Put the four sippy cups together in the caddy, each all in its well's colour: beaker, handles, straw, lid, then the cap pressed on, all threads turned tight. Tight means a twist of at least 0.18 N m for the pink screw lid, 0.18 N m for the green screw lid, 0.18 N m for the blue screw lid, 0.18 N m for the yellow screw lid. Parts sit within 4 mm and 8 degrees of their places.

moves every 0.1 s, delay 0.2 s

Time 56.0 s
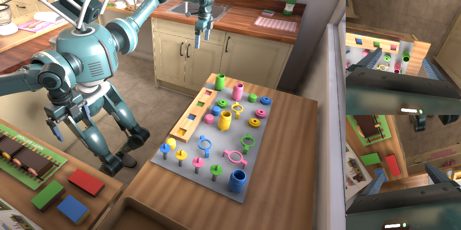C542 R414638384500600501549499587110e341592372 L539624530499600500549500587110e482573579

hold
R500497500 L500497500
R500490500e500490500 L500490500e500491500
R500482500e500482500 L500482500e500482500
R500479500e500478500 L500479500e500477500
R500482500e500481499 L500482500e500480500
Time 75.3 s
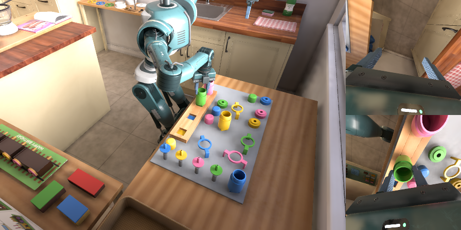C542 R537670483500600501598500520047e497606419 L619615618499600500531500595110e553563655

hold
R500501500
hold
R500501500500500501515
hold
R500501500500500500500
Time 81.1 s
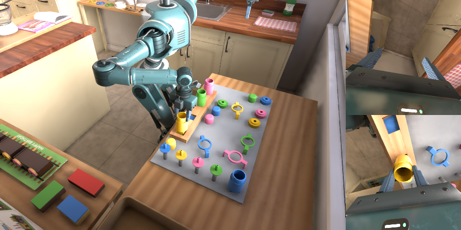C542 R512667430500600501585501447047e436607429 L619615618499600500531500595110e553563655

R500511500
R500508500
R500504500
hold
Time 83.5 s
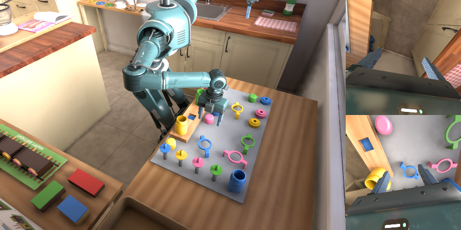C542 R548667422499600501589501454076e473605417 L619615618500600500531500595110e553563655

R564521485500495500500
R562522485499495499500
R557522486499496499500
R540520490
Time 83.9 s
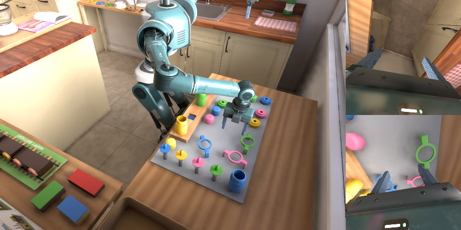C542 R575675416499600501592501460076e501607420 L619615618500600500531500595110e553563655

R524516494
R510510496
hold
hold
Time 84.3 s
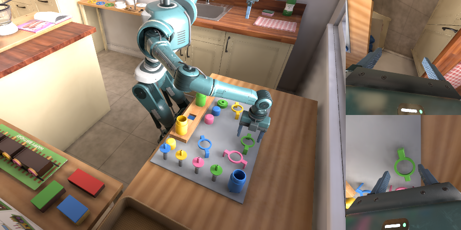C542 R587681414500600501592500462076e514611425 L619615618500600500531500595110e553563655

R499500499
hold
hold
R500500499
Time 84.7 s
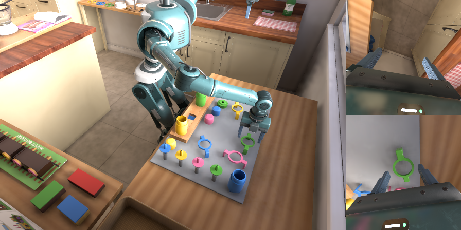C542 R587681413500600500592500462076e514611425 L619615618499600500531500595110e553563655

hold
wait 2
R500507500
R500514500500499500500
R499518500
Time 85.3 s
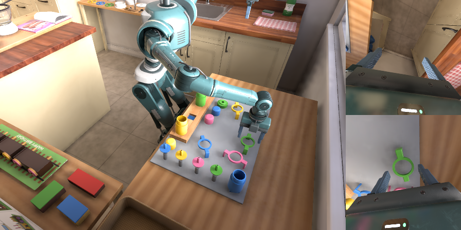C542 R587681413500600500592500462076e514611425 L619615618499600500531500595110e554563655

R499515500500500500480
R500510500
hold
R500501500
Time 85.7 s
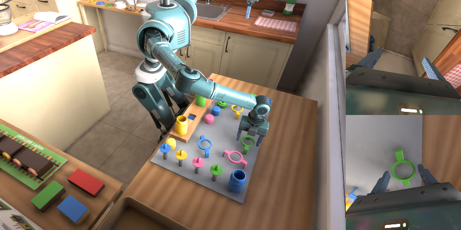C542 R587688413500600500593500463069e515614426 L619615618499600500531500595110e553563655

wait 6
R500501501
hold
hold
R499494502
R497486507
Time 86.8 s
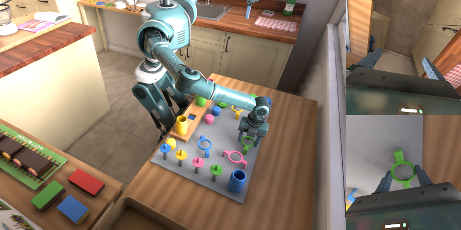C542 R587688413500600500593500462061e515614426 L619615618500600500531500595110e554563655

R493477520
R487475536e481483490
R480476548500501500500
R476479553
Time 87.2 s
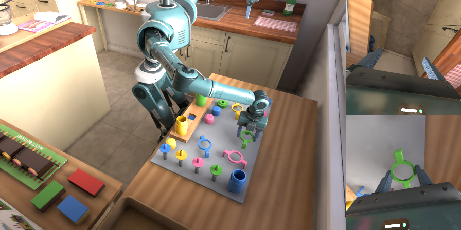C542 R584681421500600500593500463061e510609423 L619615618499600500531500595110e554563655

R472481555
R471480554501501500500
R468480552
R466480551501501501500
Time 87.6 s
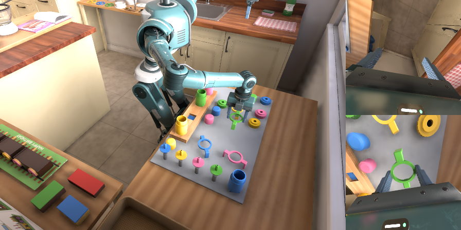C542 R572672443501600500592499462061e501605420 L619615618499600500531500595110e554562655

R463481550501501501500
R461481549501502501500e492491499
R459482546
R458486544500501501500
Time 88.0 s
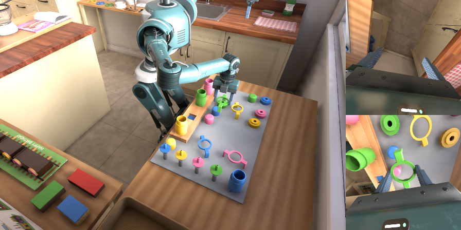C542 R557664464501600500592500460061e496602419 L619615618499600500531500595110e554563655

R460495540
R465506533
R476514521
R488516510
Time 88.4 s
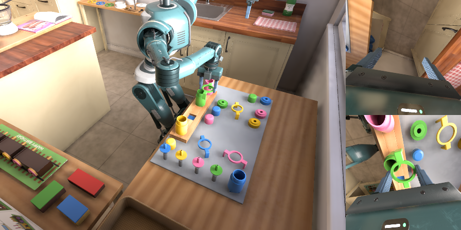C542 R540662480500600500591500459061e496602419 L619615618500600500531500595110e553563655

R497511503
hold
hold
hold
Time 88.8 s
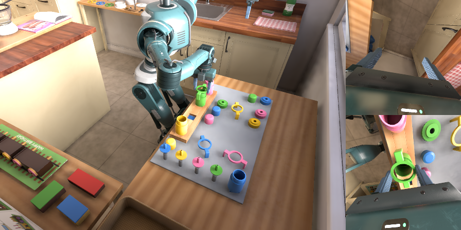C542 R537666482500600500591501459061e497604419 L619615618499600500531500595110e553563655

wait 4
R500504500500501500500
R500508499
R500514499
R501517500
R500516501e503504501
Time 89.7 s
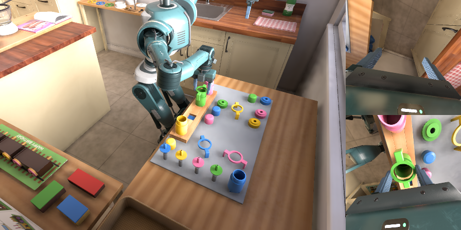C542 R537669482499600500591501458061e497605419 L619615618499600500531500595110e553563655

R500511500
R500505500
R500502500
hold
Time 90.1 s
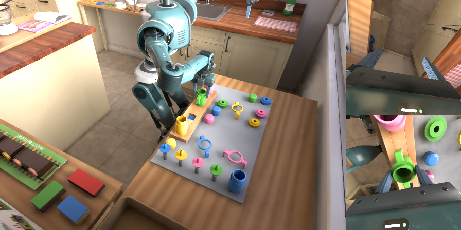C542 R537674482500600501591501458061e498606419 L619615618500600500531500595110e554563655

hold
R500500500500500500515
hold
hold
hold
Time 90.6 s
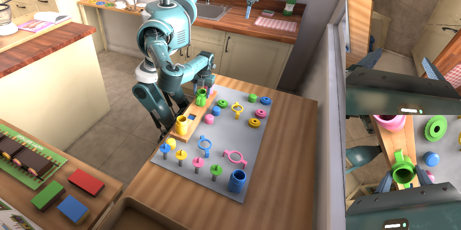C542 R537674482500600500591501458072e498606419 L619615618499600500531500595110e554563655

hold
hold
R500493500
R500484498
R501475489500503500500
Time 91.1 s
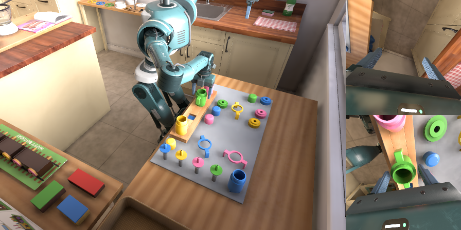C542 R537674482499600501591501458076e498606419 L619615618500600500531500595110e554563655

R502472477500508500500
R505479460500518500500
R507491446500527500500
R509502439500534500500
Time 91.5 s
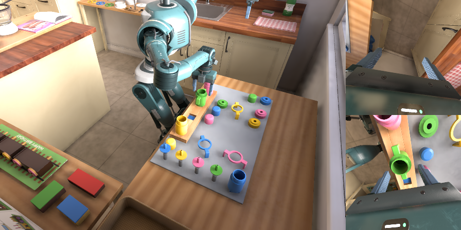C542 R538664476500600500587500451076e488603417 L619615618499600500531500595110e554563655

R510508438500537500500
R513512438499539500500
R515513439499539500500
R518513440499538500500
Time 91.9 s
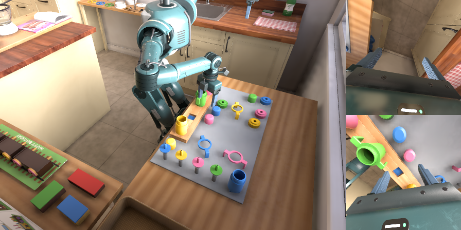C542 R542665451500600501554501416076e475604417 L619615618499600500531501595110e553563655

R520513441500538500500
R523513442500538500500e516499500 Le500501500
R525513443499539500500e523498500
R527513443498538500500
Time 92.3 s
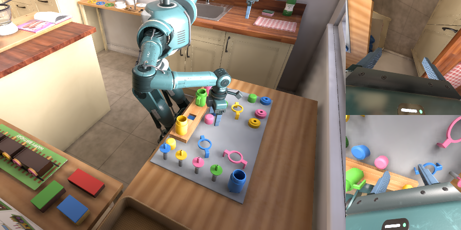C542 R550670426500600501501501400076e477605416 L619615618500600500531500595110e553563655

R528514445499537500500
R528514450499529499500
R527515456499521499500
R521514469499511500500
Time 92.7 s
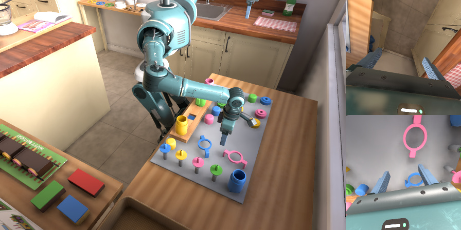C542 R562676401500600501447501415076e490606417 L619615618500600500531500595110e554563655

R514513482499504500500
hold
R503503499
hold
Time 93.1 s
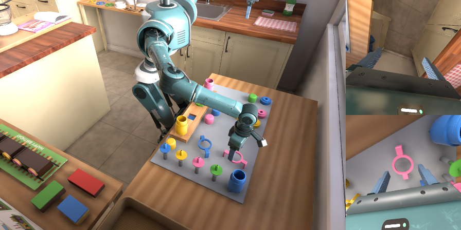C542 R568681391500600501438500421076e501609420 L619615618499600500531500595110e554563655

hold
R500500500
hold
R500503500
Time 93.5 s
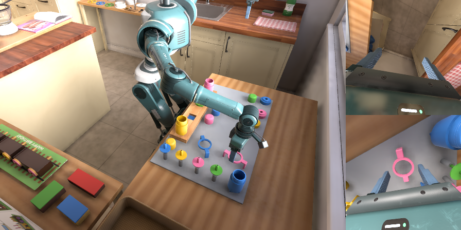C542 R568681391500600500439500421076e501609420 L619615618499600500531500595110e554563655

R501510500
R501516500
R500517500
R500513500500500500480
R500507500
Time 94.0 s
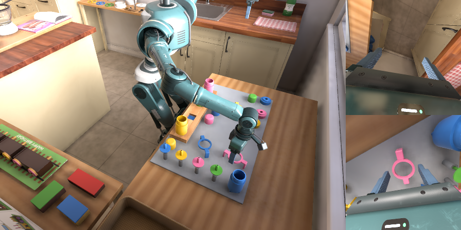C542 R569686391500600500439500421076e502612420 L619615618499600500531500595110e554563655

R501502500
hold
hold
hold
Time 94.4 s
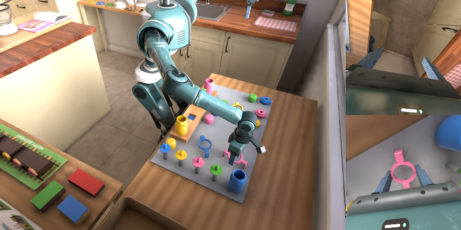C542 R569688391500600500439500421061e503612421 L619615618500600500531500595110e554563655

hold
R500492503
R500484508500499500500
R501478525500495500500
R502477544500490500500
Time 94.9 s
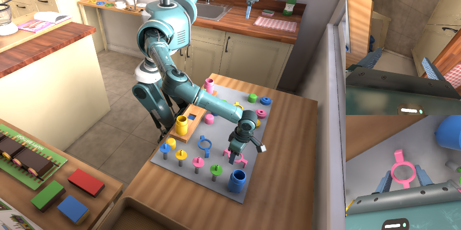C542 R569685393500600500439500421061e501611420 L619615618499600500531500595110e554563655

R502478557500481500500
R501481563501474500500e491489497
R499483566501469501500e495490498
R498483567501467501500e500493500
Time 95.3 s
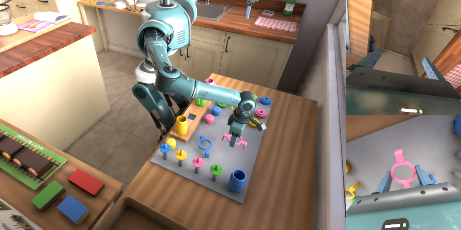C542 R569676414500600500460500408061e495606418 L619615618499600500531500595110e554563655

R495484566501467500500e502494501
R495484566501467500500
R493484566500466501500
R492483566500466501500
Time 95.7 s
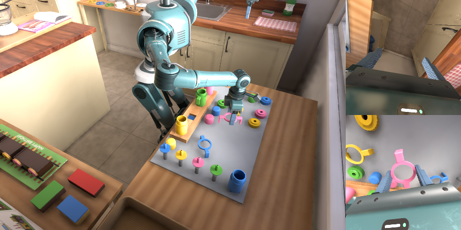C542 R567669441500600500506500400061e496603418 L619615618499600500531500595110e554563655

R489483565501467500500
R488483565501467500500
R487484565501467501500e531490512
R486485564500467501500e534489514
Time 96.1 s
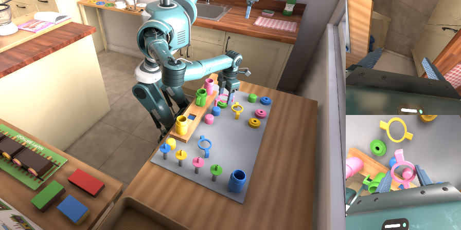C542 R562661472500600500557500418061e504601421 L619615618500600500531500595110e554563655

R484488564500468500500e538490520
R482494563501471500500e539492523
R482505557501477500500e539500526
R485516547501484500500e535505526
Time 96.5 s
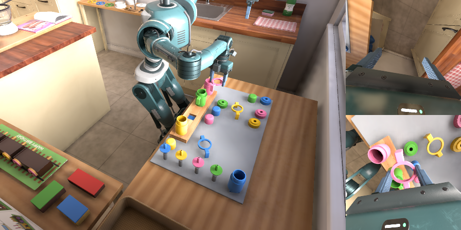C542 R554657498500600500586500450061e519597429 L619615618499600500531500595110e554563655

R490522530501492501500e523512516
R496520513501497500500e510511507
R499513503
R500505501500500500500
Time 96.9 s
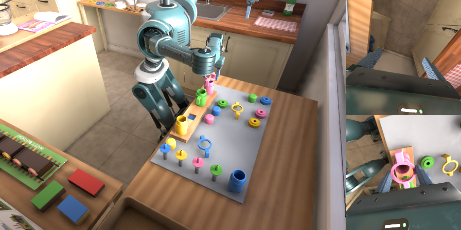C542 R551666508500600500592500460061e530600436 L619615618500600500531500595110e554563655

R500500500
hold
R500500499 Le499504499
R500504499
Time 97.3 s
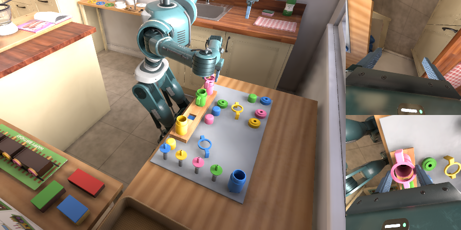C542 R551666508499600500591501460061e530601436 L619615618499600500531500595110e554563655

R500509500
R501514500
R500518500
R500515500
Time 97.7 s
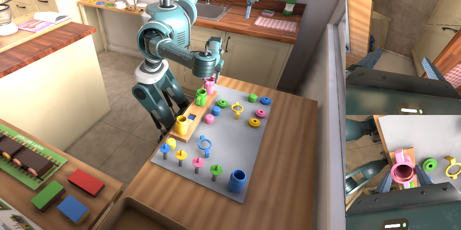C542 R551669508499600500591501460061e530603436 L619615618500600500531500595110e553564655

R500511500
hold
R500502500
hold
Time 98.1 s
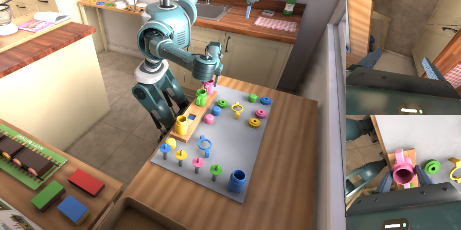C542 R551674508499600500591501460061e530606437 L619615618500600500531500595110e553564655

hold
R500501500500500500515
hold
R500500500
hold
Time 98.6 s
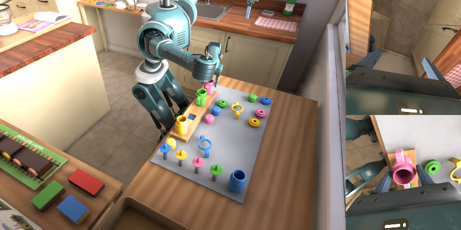C542 R551674508499600500591501460075e531606437 L619615618499600500531500595110e553564655

hold
hold
R500492500
R502484498
R508474492500499500500
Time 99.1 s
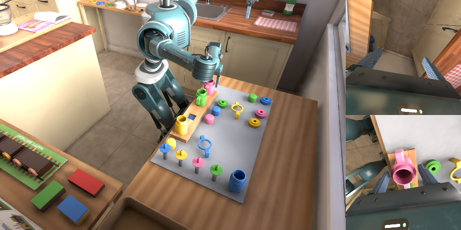C542 R551672508500600500591501460076e530606437 L619615618499600500531500595110e553564655

R516471484500497500500
R527477470500494500500
R537489460500492500500
R542501454500491500500
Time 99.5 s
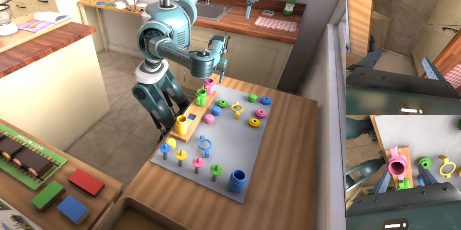C542 R557663502500600500593500464076e526601433 L619615618500600500531500595110e553564655

R542508454500491500500e490502493
R541515455500491500500
R540521457499491500500
R533531464499492499500
